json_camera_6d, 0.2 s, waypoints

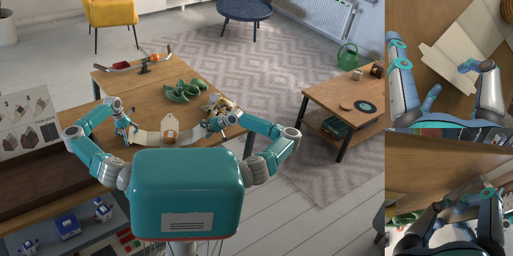R 57 12 2001, -71 31 63, -69 -50 -53, 6, tips 0 0 123, 19 0 91, 0 19 91, -20 0 91. L -329 34 1996, 29 72 62, 95 -25 -16, 45, tips 0 29 111, 95 0 110, 0 -29 111, -95 0 110. Base. Camera 1348, 6 -77 -64
{"right": {"position": [0.057, 0.012, 2.001], "rotation": [-0.149, 0.809, -0.569, -0.690, -0.497, -0.526], "gripper": 0.006, "thumb": [0.000, 0.000, 0.123], "index": [0.019, 0.000, 0.091], "middle": [0.000, 0.019, 0.091], "ring": [-0.020, 0.000, 0.091]}, "left": {"position": [-0.329, 0.034, 1.996], "rotation": [-0.042, -0.642, 0.765, 0.955, -0.252, -0.159], "gripper": 0.045, "thumb": [0.000, 0.029, 0.111], "index": [0.095, 0.000, 0.110], "middle": [0.000, -0.029, 0.111], "ring": [-0.095, 0.000, 0.110]}, "base": [0.000, 0.000, 0.000]}

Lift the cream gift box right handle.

{"right": {"position": [0.060, 0.011, 2.000], "rotation": [-0.152, 0.810, -0.566, -0.671, -0.505, -0.542], "gripper": 0.005, "thumb": [0.000, 0.000, 0.123], "index": [0.019, 0.000, 0.091], "middle": [0.000, 0.019, 0.091], "ring": [-0.020, 0.000, 0.091]}, "left": {"position": [-0.325, 0.046, 2.006], "rotation": [-0.042, -0.644, 0.764, 0.968, -0.217, -0.129], "gripper": 0.044, "thumb": [0.000, 0.029, 0.111], "index": [0.097, 0.000, 0.109], "middle": [0.000, -0.030, 0.111], "ring": [-0.097, 0.000, 0.108]}, "base": [0.000, 0.000, 0.000]}
